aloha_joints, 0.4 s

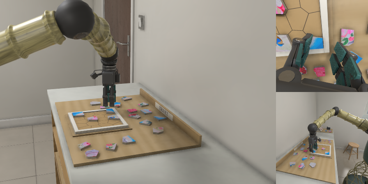R joints 116 22 59 99 -68 -67 -91, 736 11 874, 0 0 -100, 39 92 0, 52. Torso joints 531. Camera 364 -1326 1342, 34 89 -29, 94 -35 2
[2.023, 0.376, 1.027, 1.725, -1.179, -1.176, -1.585, 0.47, 0.531]

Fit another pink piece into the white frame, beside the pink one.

[1.987, 0.187, 1.046, 1.535, -1.106, -1.186, -1.359, 0.47, 0.532]
